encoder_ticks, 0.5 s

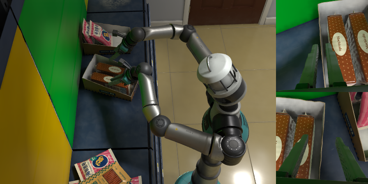R joints 96 74 -79 95 -111 79 41, 505 -425 1335, 56 -20 -81, -34 -94 0, 56. L joints 90 -17 -77 66 -137 78 62, 509 -251 1330, 70 -25 -67, -35 -94 0, 14. Torso joints 484. Camera 358 757 2643, 2 -58 -81, -100 2 -3
3141,2884,1144,3131,789,2942,2515,56,3074,1850,1167,2797,487,2941,2759,14,484

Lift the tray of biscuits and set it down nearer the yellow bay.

3136,2884,1143,3129,788,2936,2516,18,3063,1854,1159,2798,479,2931,2764,14,484
